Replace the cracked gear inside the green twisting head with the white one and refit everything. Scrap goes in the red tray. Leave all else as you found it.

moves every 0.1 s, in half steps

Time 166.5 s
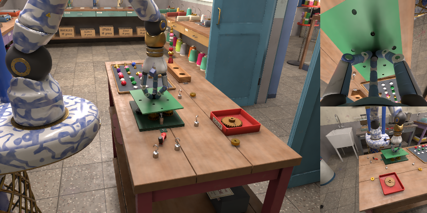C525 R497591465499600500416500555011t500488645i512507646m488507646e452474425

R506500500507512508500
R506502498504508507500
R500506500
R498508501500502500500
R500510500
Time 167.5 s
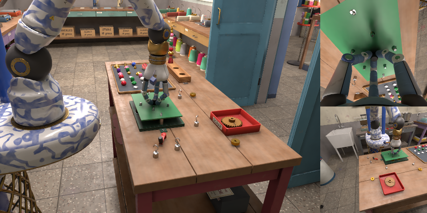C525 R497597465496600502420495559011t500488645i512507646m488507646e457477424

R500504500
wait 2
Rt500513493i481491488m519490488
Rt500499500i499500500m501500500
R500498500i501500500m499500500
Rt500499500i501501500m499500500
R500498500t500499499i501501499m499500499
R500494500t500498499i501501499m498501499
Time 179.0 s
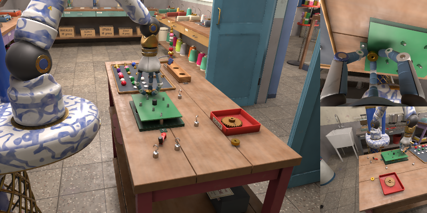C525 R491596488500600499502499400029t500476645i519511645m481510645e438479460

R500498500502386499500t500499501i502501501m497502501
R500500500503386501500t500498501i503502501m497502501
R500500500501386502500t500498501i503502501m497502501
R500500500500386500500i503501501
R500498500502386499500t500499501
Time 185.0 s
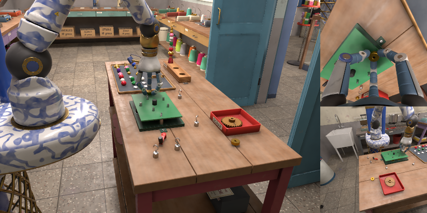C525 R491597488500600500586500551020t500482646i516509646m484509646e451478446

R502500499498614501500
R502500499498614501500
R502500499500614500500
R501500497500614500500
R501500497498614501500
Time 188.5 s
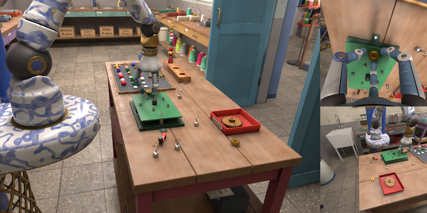C525 R491596488500600500600500505038t500473647i523513647m476513647e446478451

R500498500502386499500
R500498500500386500500
R500500500500386500500
R500500500502386499500
R500500500502386499500
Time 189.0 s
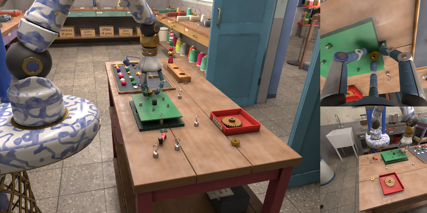C525 R492596488500600500553500585038t500473647i523513647m477513647e451478445

R500500500500386500500
R500500500500386500500
R500500500502386499500
R500498500502386499500
R500498500500386500500
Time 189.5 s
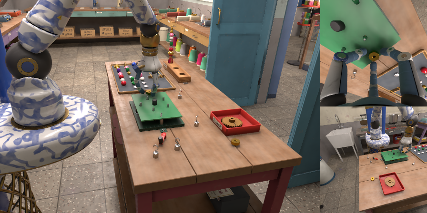C525 R492596488500600500450500587038t500473647i523513647m477513647e456479439

R500500500500386500500
R500500500502388499500
R500500500502386499500
R498500501502386499500e518510479
R500500500502386499500
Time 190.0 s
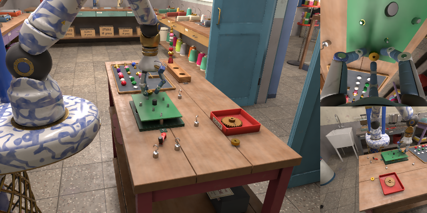C525 R492596488500600500401500487038t500473647i523513647m477513647e462482433

R499500498502386499500e529516469
R499498498502386499500
R500500500502390499500
R500500500502408499500
R500498500502430499500e530526471
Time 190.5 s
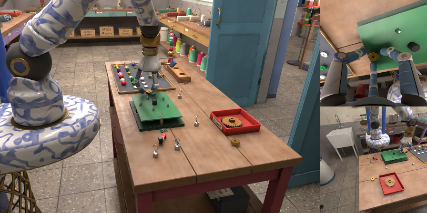C525 R492596488500600500454500411038t500473647i523513647m477513647e470487426

R500498500502462499500
R502500499500488500500
hold
hold
R500502500t500503500i498499500m503498500e506506494
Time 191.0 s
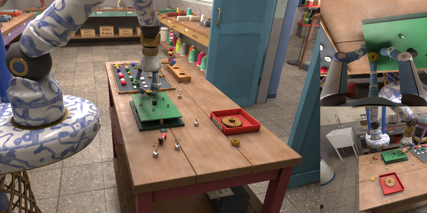C525 R492596488500600500464500407038t500473647i523513647m477513647e472489423

R498504501t500505500i496498500m505497500e510512492
Rt500505500m505497500e509510490
Rt500505500i496498500m505497500
R500500500t500505500i496498500m505497500e506506494
Rt500505500i496498500m505497500
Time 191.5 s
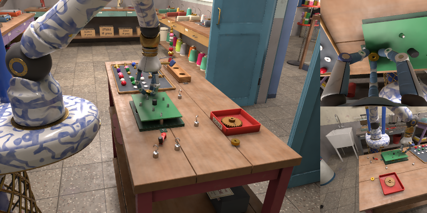C525 R492597488500600500463500407025t500480647i518511647m482510647e475491421

Rt500501500i496497500m501500499
R500500500500504500500t500505497i494496497m508496496
R500502500500526500500t500513493i485491491m518490489
R500502500500556500500t500516492i481490489m521488488
R500500500498586501500
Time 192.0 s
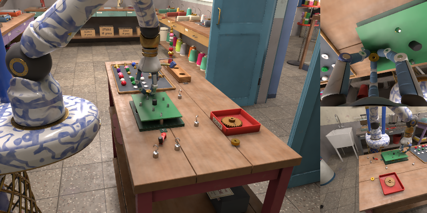C525 R492597488500600500438500421021t500482646i517509646m484509646e473490423

R499500498498606501500t500515493i480490489m521487488
R500500500498614501500t500518492i478489487m523486486
R500500500498618501500t500520490i476488485m525485484
R500500500498618501500t500521489i474487483m526484482
R499500498498618501500t500520489
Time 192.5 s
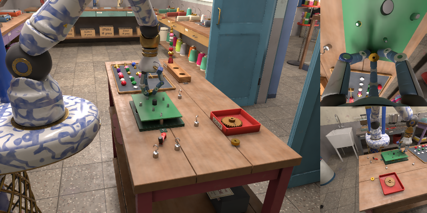C525 R492597488500600500402500517020t500483646i517509646m484509646e466484430

R499500498498618501500
R500500500499616503500
R500500500498616501500
R500500500498618501500
R500500500500618500500
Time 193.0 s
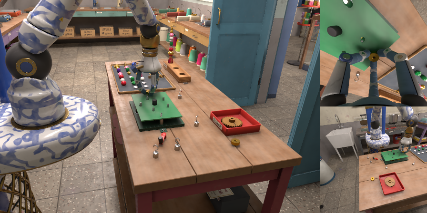C525 R492597488500600500471500596020t500483646i516509646m484509646e459480437

R500500500500618500500
R500500500498616501500
R500500500499616503500
R502500499498618501500
R502500499498618501500
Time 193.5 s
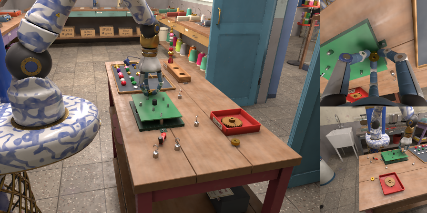C525 R491597488500600499572501569020t500483646i517509646m485509646e452478444

R502500499500618500500
R502500499500618500500i473488483m525484483
R502500499498618501500
R502500499498618501500
R502500499500618500500
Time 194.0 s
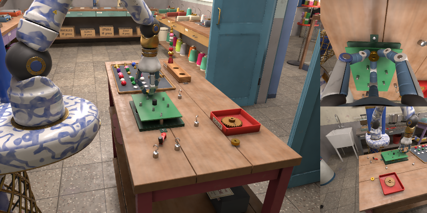C525 R491597489500600500594500467020t500482646i516509646m484509646e447478450

R501500497500616500500
R501500497498616501500
R503500497498618501500
R503500497497618499500
R503500497497614499500
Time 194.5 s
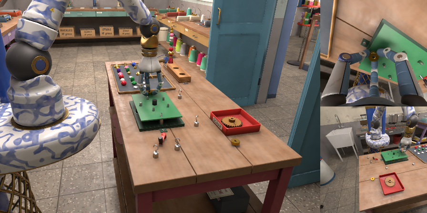C525 R491597489500600500514500401020t500482646i517506646m486512646e442479456

R503500497500596500500i472491483m523481484
R501500497500574500500i472495484m521477483
R499500496498556501500t500521489i473499485m519474483
R497500497498542501500i473502486m518471483
R499500496500522500500m517470483
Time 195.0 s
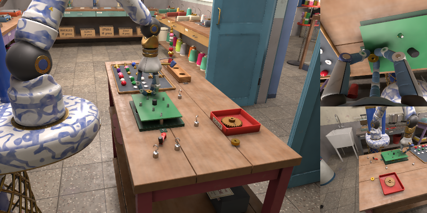C525 R492597489500600500458500409019t500482646i516501644m489516646e439480460

Ri473504486m517469482
R497500499i473505487m516468482
Ri473505487m516467482
Rt500516492i479501490m515474486
R497498499t500506498i493500498m506493497
Rt500499500i501500500m500501500
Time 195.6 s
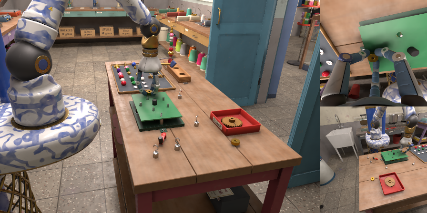C525 R492597488500600500458500409021t500481647i516502645m488516646e438479460

R497498499m499501500
Rt500499499i501501499
R500496500t500499499i501502499m498500499
R500492500t500495500i504505500m494501500
R501474497t500488500i511511501m488502500
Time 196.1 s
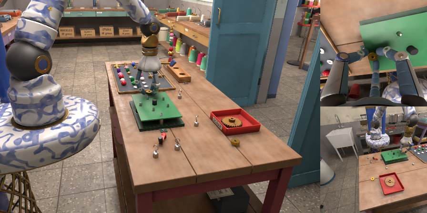C525 R491595488500600500457500410030t500476646i520505645m483517646e438479460

R509454490500494500500t500487501i512512502m485502501
R534452465500456500500t500491500i509510501
R561462439500414500500m493500500
R576478425500396500500
R580492420500390500500
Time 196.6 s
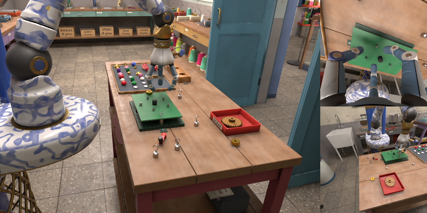C525 R505586475500600500518500402055t500465647i531517646m470518647e442476450

R580498418499390498500i500501501
R580500418501390497500
R580500418502388499500
R581500417502388499500
R580500418499390498500
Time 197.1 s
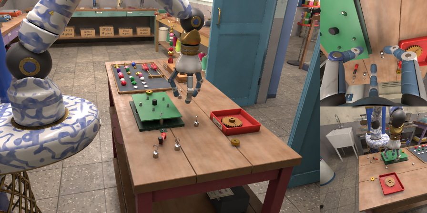C525 R524586454499600500590501457055t500465647i531518647m469518647e458480438

R580500420501390497500
R580500420501388497500
R581500417501388497500
R581500417499390498500
R580502418499390498500
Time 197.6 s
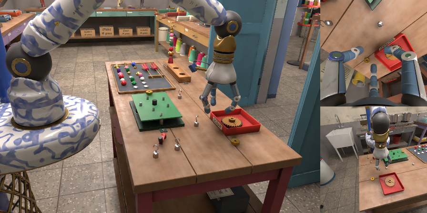C525 R546586432499600500583501555055t500465647i531518647m469518647e473490423

R577516423501390497500
R567534430501398496500
R545546453501434496500
R521546480499472498500
R507528496
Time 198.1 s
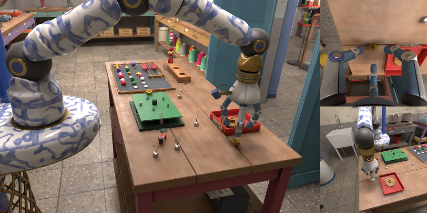C525 R561595416499600500526500597055t500465647i531518647m469518647e484505412

R503510501499498498500
hold
hold
hold
R497512499t500503500i497498500m502499500
